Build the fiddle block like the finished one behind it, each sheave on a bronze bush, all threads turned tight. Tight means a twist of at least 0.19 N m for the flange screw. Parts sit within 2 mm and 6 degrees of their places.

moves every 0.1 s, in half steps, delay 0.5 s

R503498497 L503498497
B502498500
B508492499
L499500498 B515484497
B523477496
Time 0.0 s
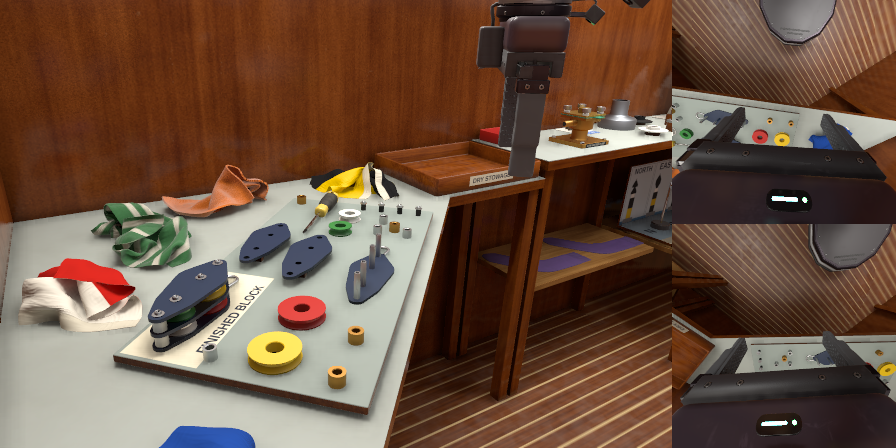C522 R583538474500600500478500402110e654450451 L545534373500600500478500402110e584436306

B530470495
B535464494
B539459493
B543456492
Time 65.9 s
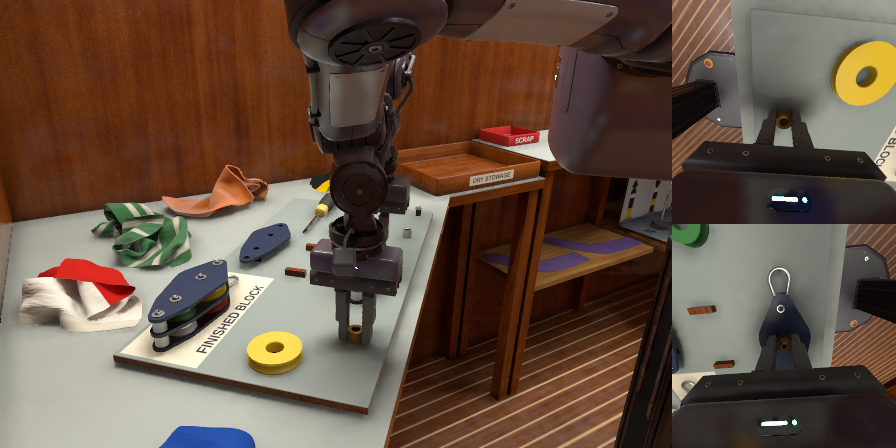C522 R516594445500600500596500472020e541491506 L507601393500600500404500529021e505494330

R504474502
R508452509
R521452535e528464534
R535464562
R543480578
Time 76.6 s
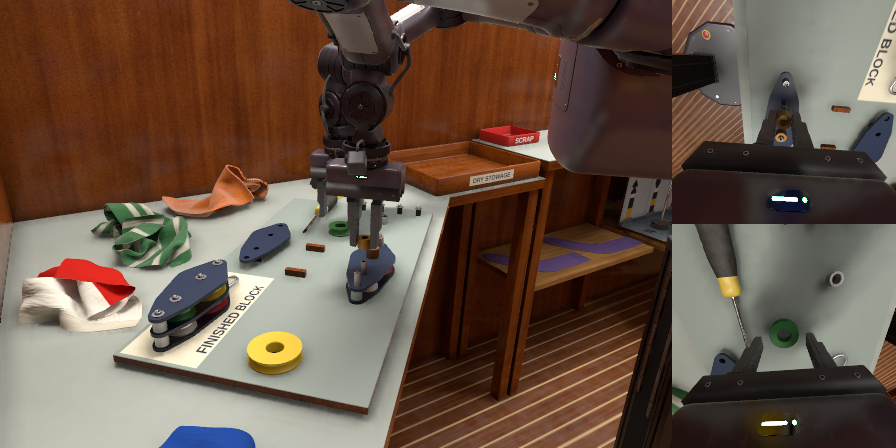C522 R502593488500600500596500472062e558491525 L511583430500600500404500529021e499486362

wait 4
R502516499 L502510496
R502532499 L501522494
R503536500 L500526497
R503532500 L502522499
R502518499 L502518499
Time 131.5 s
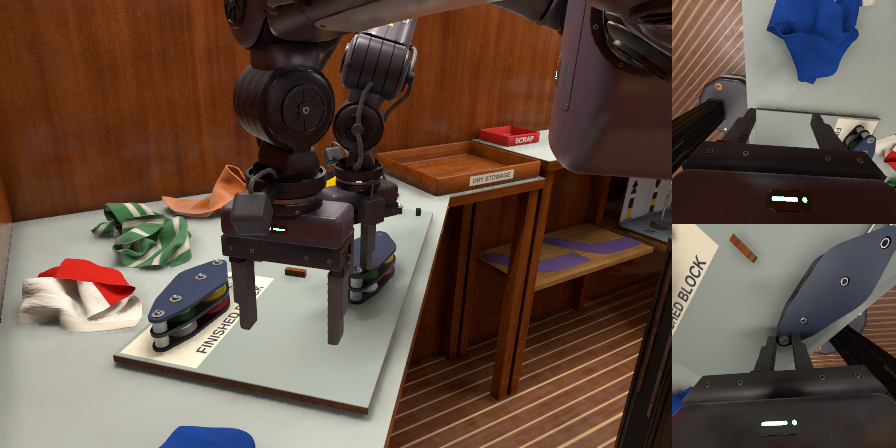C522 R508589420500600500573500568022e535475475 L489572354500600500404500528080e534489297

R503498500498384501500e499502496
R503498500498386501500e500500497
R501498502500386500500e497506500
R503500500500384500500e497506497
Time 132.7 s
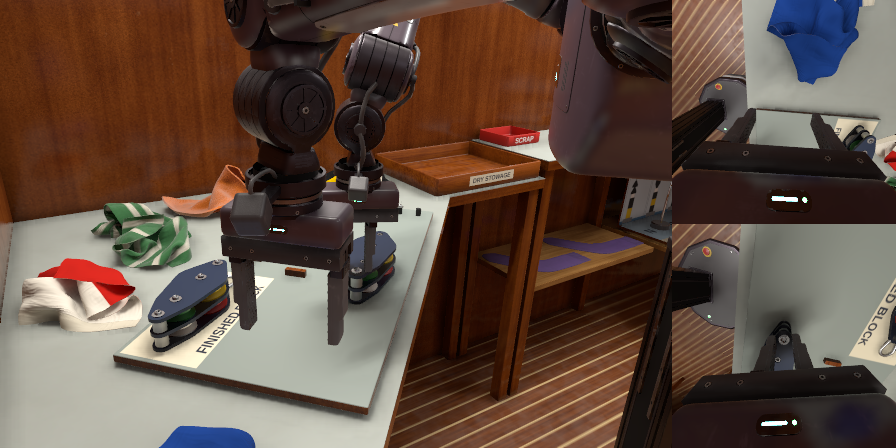C522 R508589420500600500404500474022e536473473 L489572354500600500404500528080e534489297

R504500502500478500500
hold
R500498503
hold
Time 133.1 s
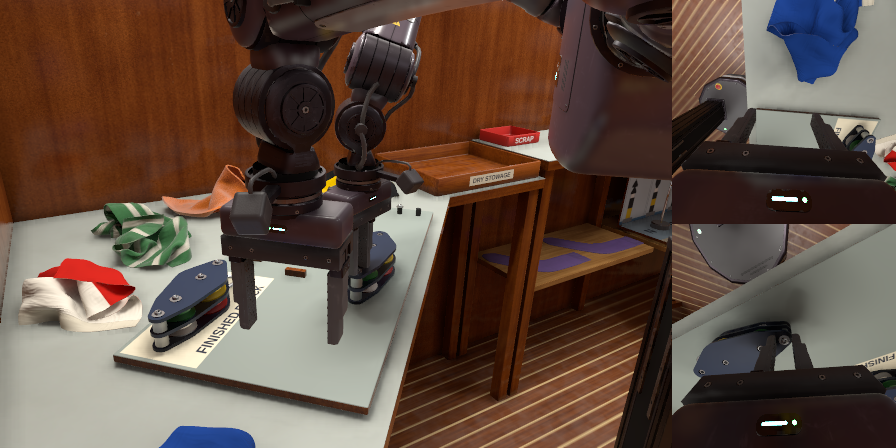C522 R508589420500600500463500407022e537468469 L489572354500600500404500528080e534489297

hold
hold
R501498502500548500500
R501498502500598500500
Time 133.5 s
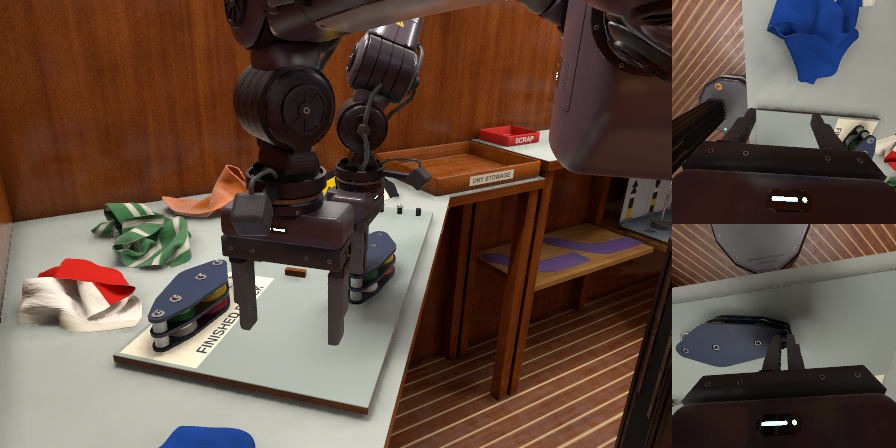C522 R508589420500600500466500406008e537468469 L489572354500600500404500528080e533489297

R504498502500614500500
R504498502500614500500
R504498502500614500500
R504498502500614500500
R504498502498616501500
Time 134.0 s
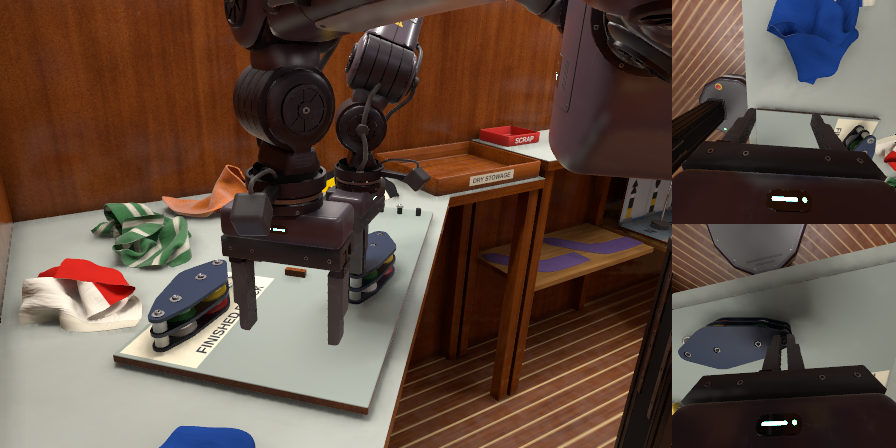C522 R508589420500600500443500418008e536471472 L489572354500600500404500528080e533489297

R503498500498616501500
R503498500500614500500
R503498500500614500500
R503498500500616500500
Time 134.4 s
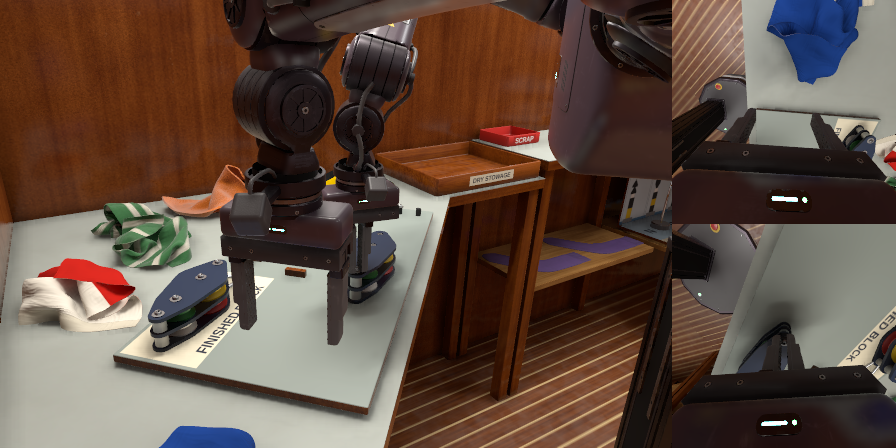C522 R508589420500600500400500491008e534479478 L489572354500600500404500528080e534489297

R503498500500616500500e498528507
R503498500498614501500e500508503
R503498500498614501500e500494497
R504498499499614498500e499504496
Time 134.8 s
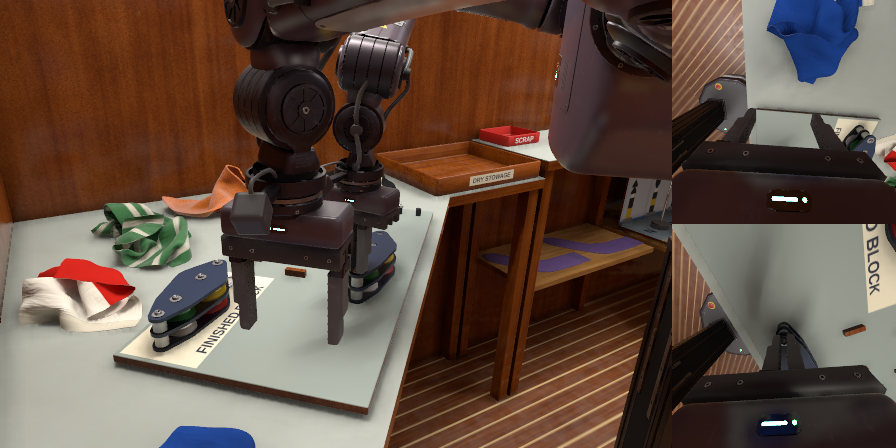C522 R508589420500600500430500571008e533488482 L489572354500600500404500528080e534489297

R503498497499616498500e499502496
R502498499500616500500e499502496
R502498499500614500500e499502496
R503498500498614501500e500500500
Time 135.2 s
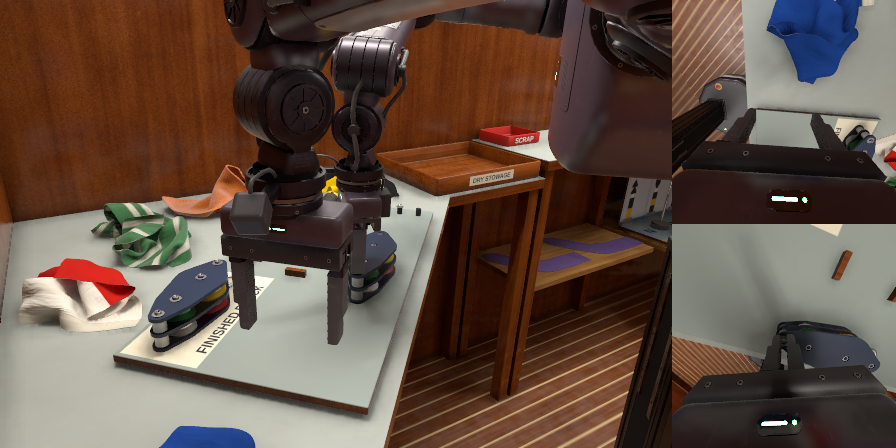C522 R508589420499600500510500599008e533490483 L489572354500600500404500528080e534489297

R501498502498616501500e500502500
R500496500500616500500e500498500
R500496500500614500500e499504496
R503496500500614500500e500498500
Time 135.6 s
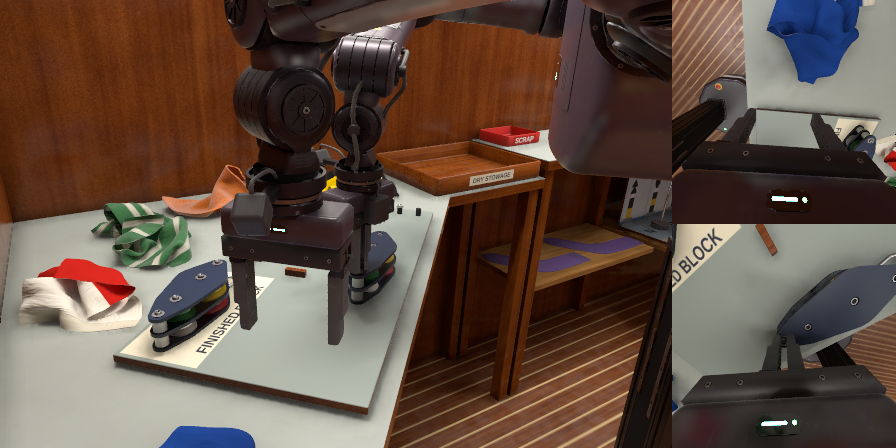C522 R508589420500600500584500555008e533491483 L489572354500600500404500528080e534489297

R503496500500616500500e500496500
R503496500500616500500e499500496
R503496500500608500514
R504496502500566500500
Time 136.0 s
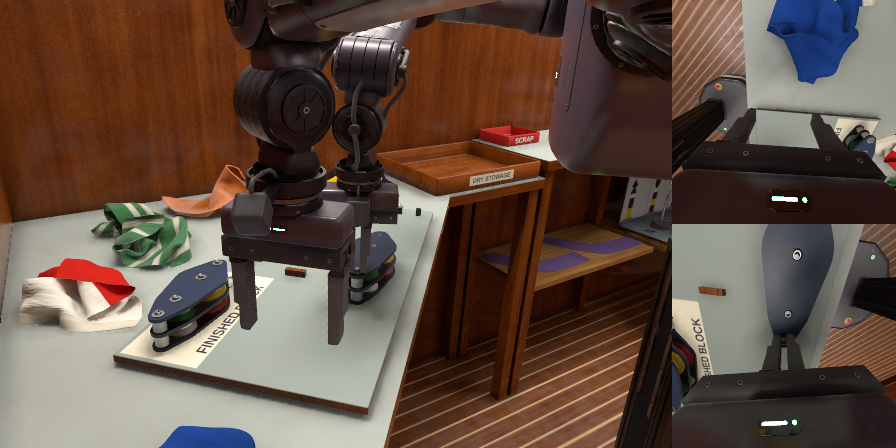C522 R508589420500600500596500471008e533491483 L489572354500600500404500528080e534489297

R503498503500522500500
hold
hold
R503498500
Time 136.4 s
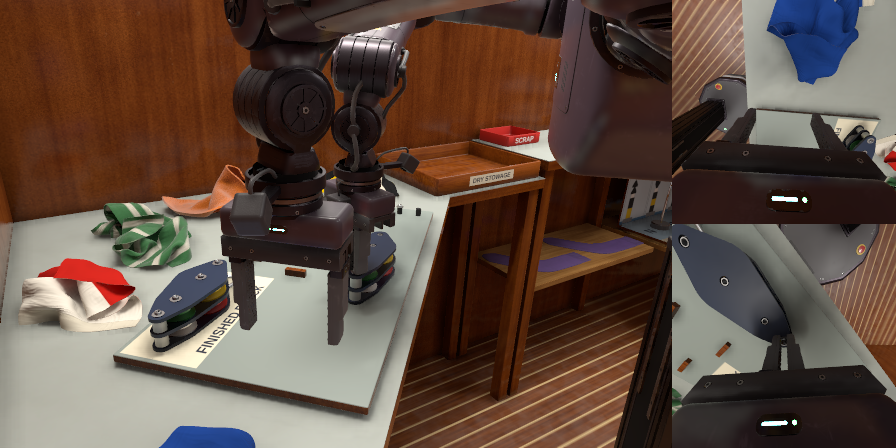C522 R508589420500600500530500405008e533492484 L489572354500600500404500528080e534489297

hold
hold
hold
R501498502498452501500e501480494
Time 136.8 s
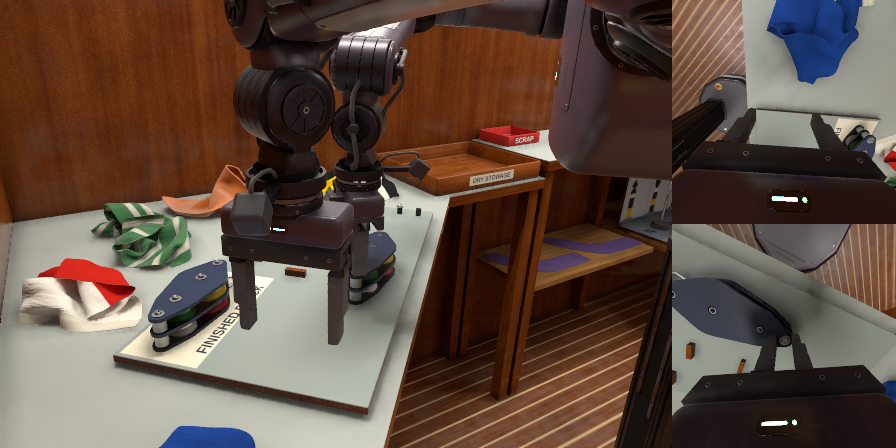C522 R508589420500600500520500402022e533493484 L489572354500600500404500528080e534489297

R501500502498402501500
R504500502500386500500
R504498502500386500500e502464480
R503498500500384500500
R503498500500384500500
R503498500500386500500e504466476
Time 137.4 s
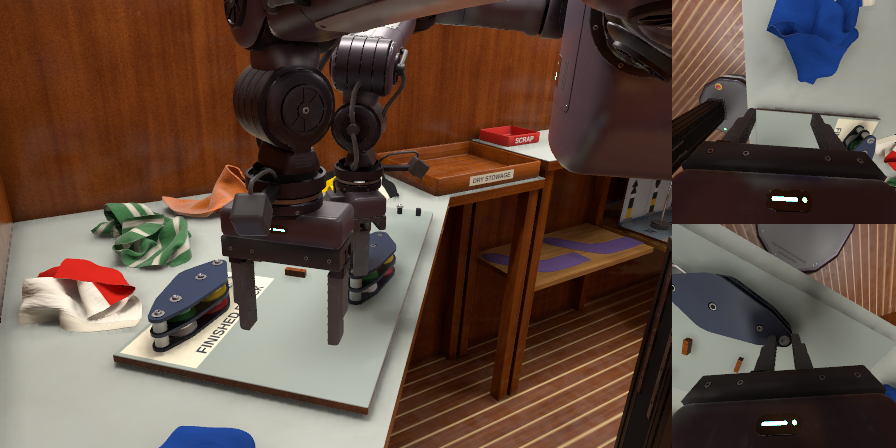C522 R508589420500600500554500416022e533490483 L489572354500600500404500528080e534489297

R501498502498386501500
R501498502498384501500e509460472
R504498502500384500500
R504498502501386502500e505484483
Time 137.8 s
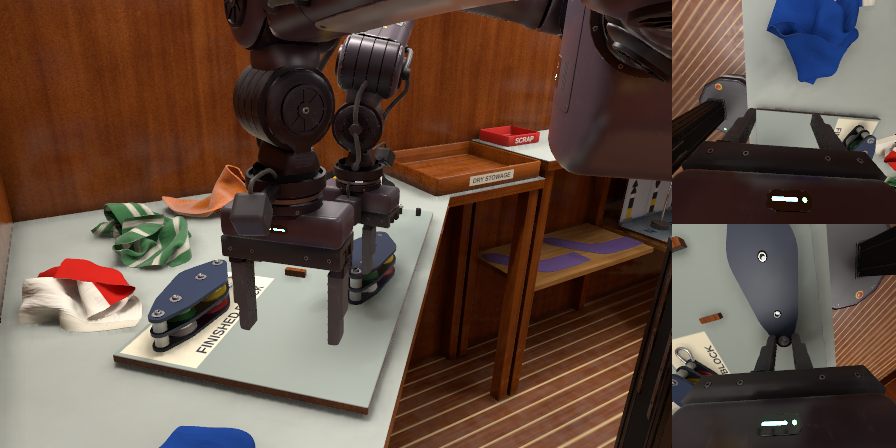C522 R508589419500600500597500478022e534482479 L489572354500600500404500528080e534489297

R501500502498386501500e500500497
R501498502498384501500e498504501
R501498502500386500500e499500496
R503500500500386500500e499502496
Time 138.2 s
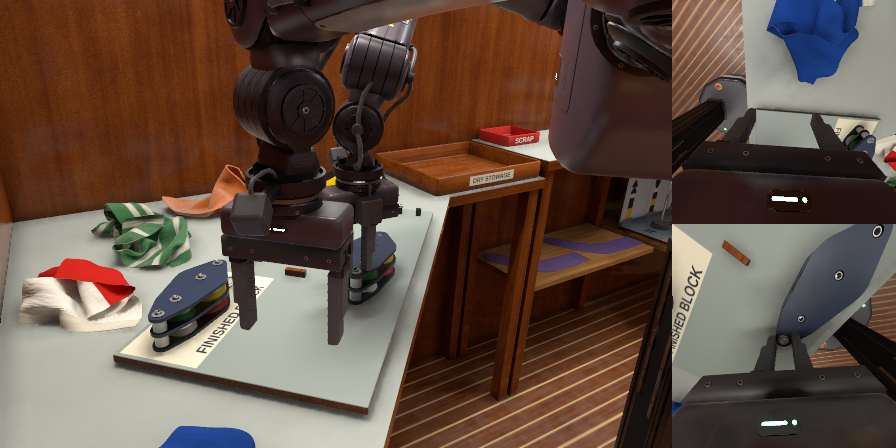C522 R508589420500600500579500561022e535473473 L489572354500600500404500528080e534489297

R503498500500384500500e499502498
R503498500500384500500e499504498
R501498502498386501500e499502496
R501498502498386501500e499502498
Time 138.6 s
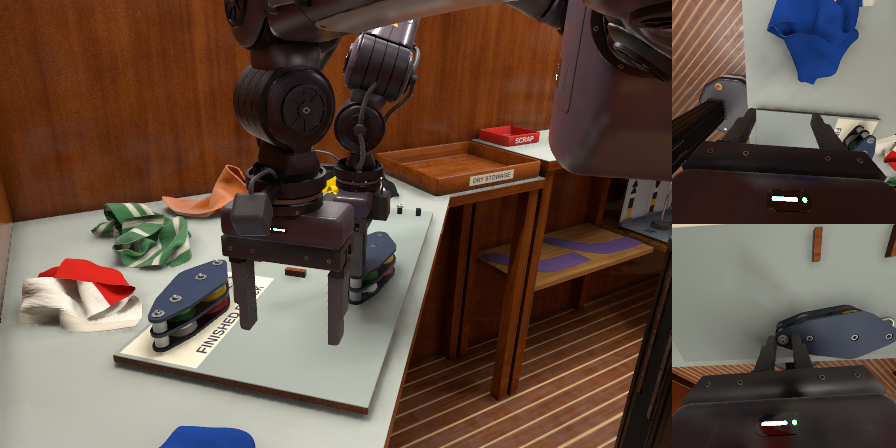C522 R508589420500600500503500600022e536473473 L489572354500600500404500528080e533489297

R501498502500384500500e497506500
R503500500500384500500e499504498
R503500500500384500500e501498494
R503498500500386500500e501498494
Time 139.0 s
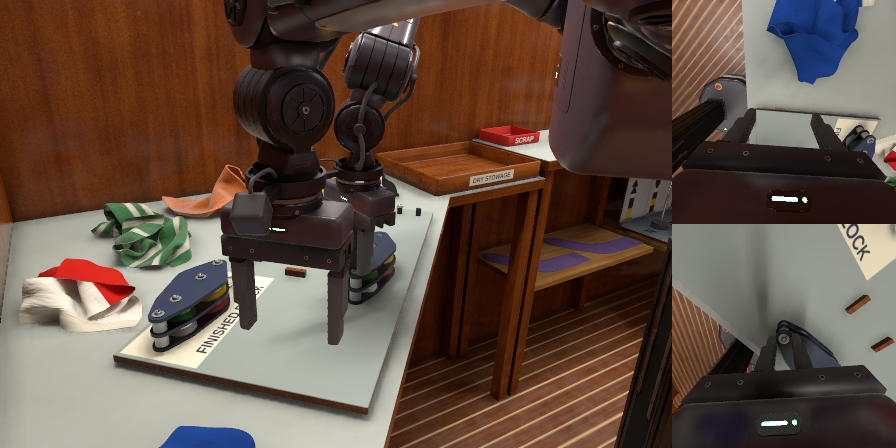C522 R508589419500600500425500566022e536473473 L489572354500600500404500528080e534489297

R503498500498386501500
R501498502498384501500
R503498503501392502478
R504498502500434500500
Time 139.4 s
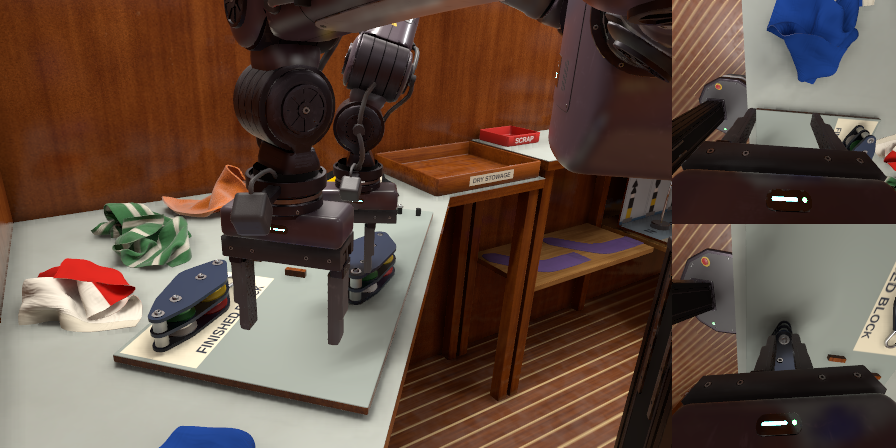C522 R508589419500600500401500484022e536473473 L489572354500600500404500528080e534489297

R503500500500478500500
hold
hold
hold
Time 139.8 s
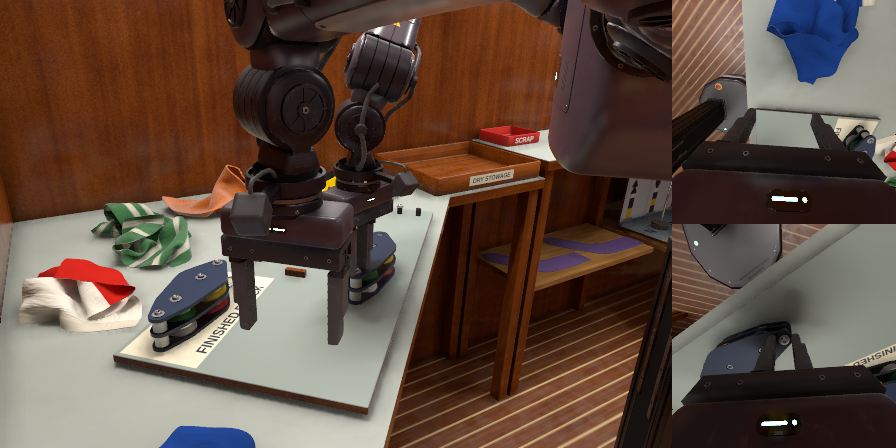C522 R508589419500600500449500414022e538467468 L489572354500600500404500528080e534489297

hold
hold
R501500502500550500500
R501500502500598500500
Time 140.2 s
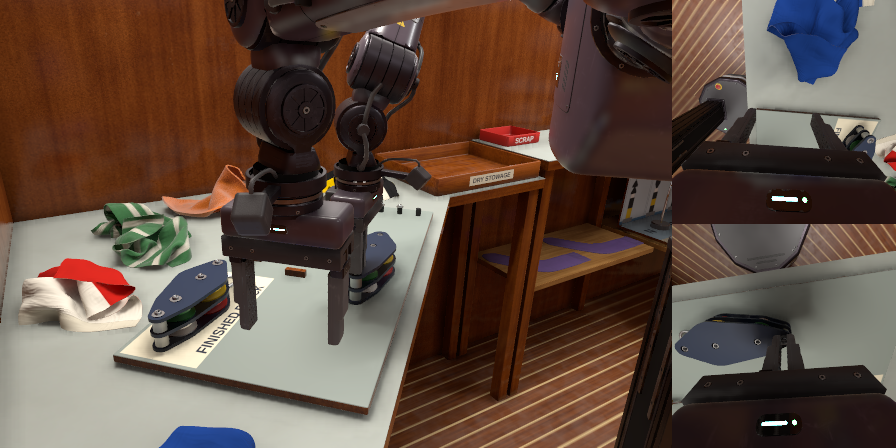C522 R508589419500600500467500406007e538467467 L489572354500600500404500528080e533489297

R501500502500614500500
R503500503500616500500
R503500503498614501500
R504500502498614501500
R504500502500614500500
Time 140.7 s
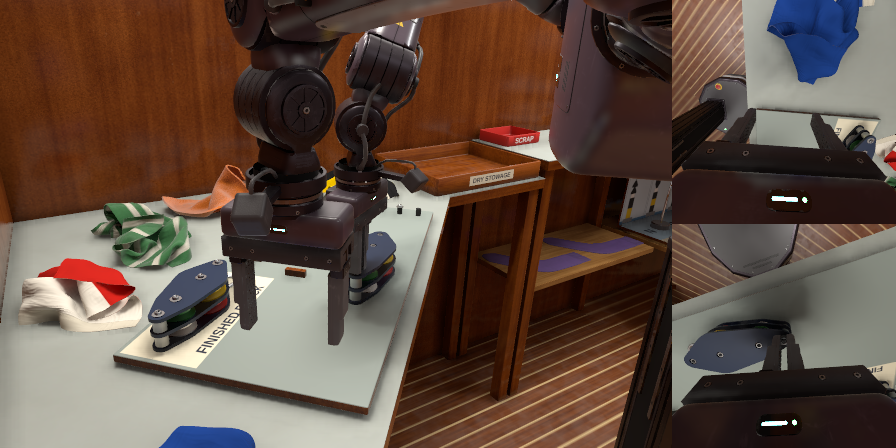C522 R508589419500600500435500424007e537470470 L489572354500600500404500528080e533489297

R504500502499616498500
R504500502499616498500
R504500502500614500500
R504500502500614500500
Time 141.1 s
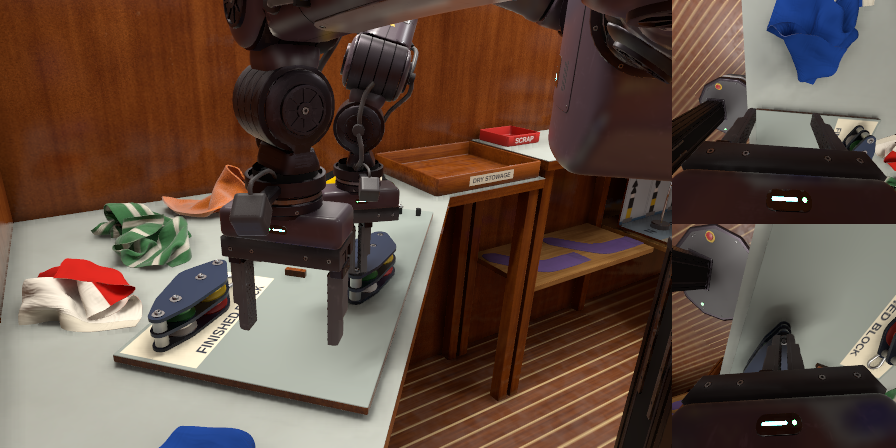C522 R508589419499600500400499501007e534478477 L489572354500600500404500528080e534489297

R504500502499616498500
R503500500499614498500e498516501
R503500500500614500500e499504498
R503500500500614500500e499498496
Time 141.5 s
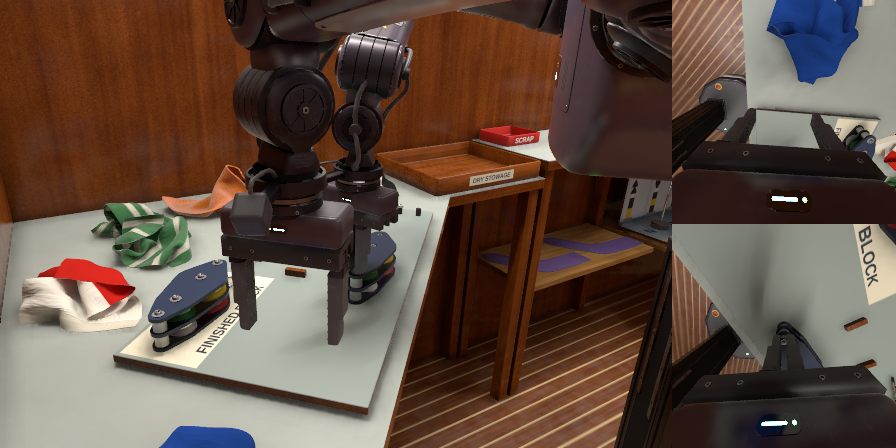C522 R508589419500600500437500578007e533487482 L489572354500600500404500528080e534489297

R503500500500616500500e499500496
R503500500500616500500e499502496
R503500500500614500500e499500496
R503500500499614498500e499504496
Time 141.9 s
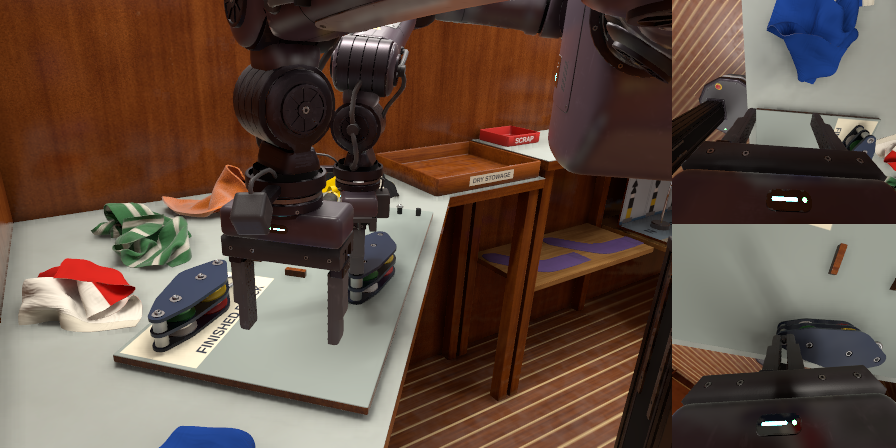C522 R508589419500600500520500598007e533491483 L489572354500600500404500528080e534489297

R502500499499614498500e499502496
R502500499500614500500e499504498
R502500499500616500500e499502496
R502500499500616500500e499500496
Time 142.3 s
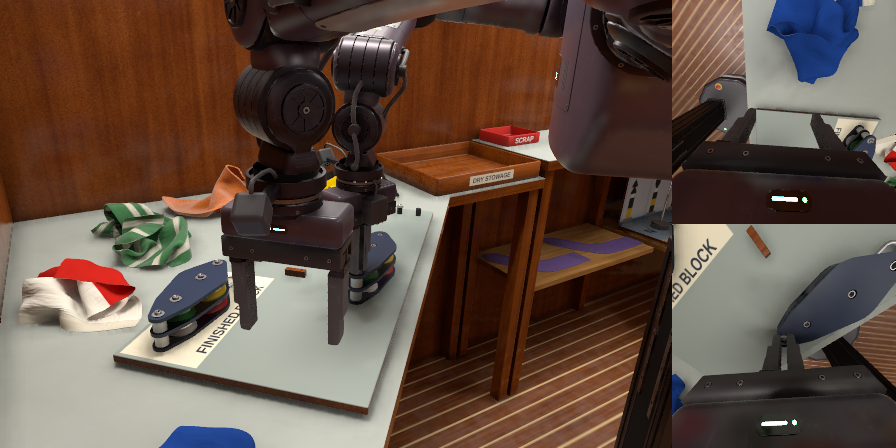C522 R508589420500600500588500547007e533491483 L489572354500600500404500528080e534489297

R500500500500614500500e499502496
R500500500498614501500
R500500500498608501515e500526510
R503500500498566501500
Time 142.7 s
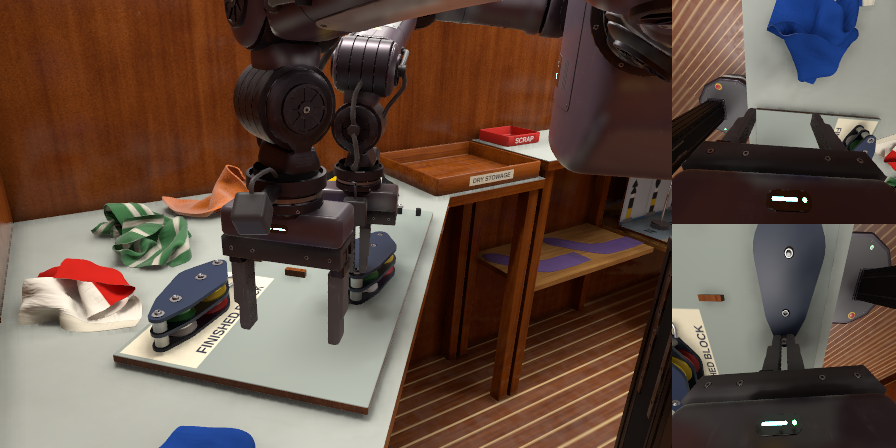C522 R508589420500600500592500461007e533491483 L489572354500600500404500528080e534489297

R501500502500522500500
hold
R503500500
hold
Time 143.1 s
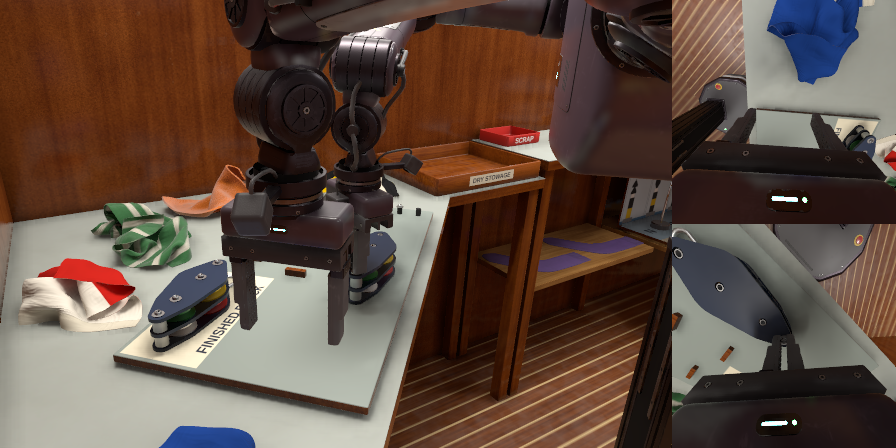C522 R508589419500600500531500405007e533494484 L489572354500600500404500528080e534490297

hold
hold
R501498502498452501500
R501498502498404501500
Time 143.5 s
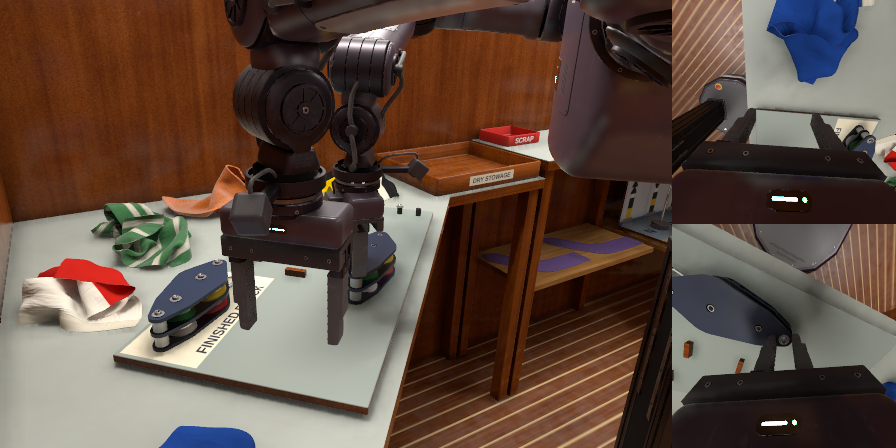C522 R508589419500600500522500402022e533495484 L489572354500600500404500528080e534490297

R503498500500390500500e499466483
R504498502501388502500
R501498502501388502500
R504500502500388500500e502470480
R503498500500388500500
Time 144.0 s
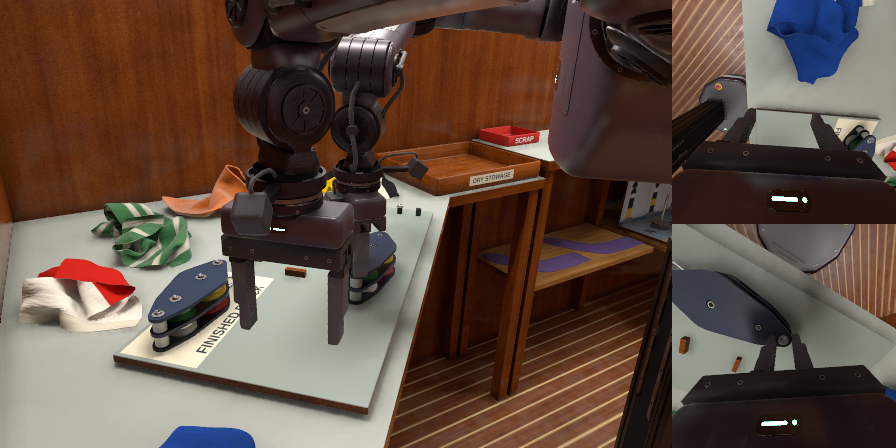C522 R508589419500600499555500416022e533492484 L489572354500600500404500528080e534490297

R503498500500386500500e505462478
R501498502500386500500
R503498503498388501500
R504498502498388501500e508466475
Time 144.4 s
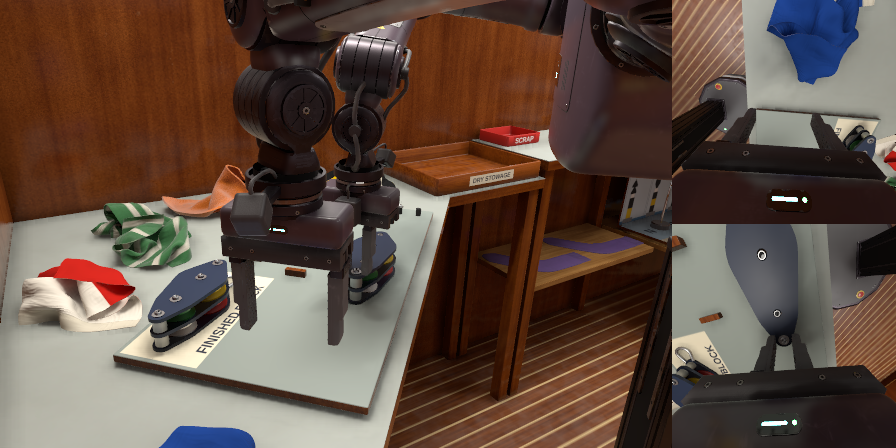C522 R508589419500600500597500476022e533485480 L489572354500600500404500528080e534489297

R504500502500388500500e505476478
R503498500500388500500e501492486
R501498502500388500500e501498494
R501498502500388500500e498504501
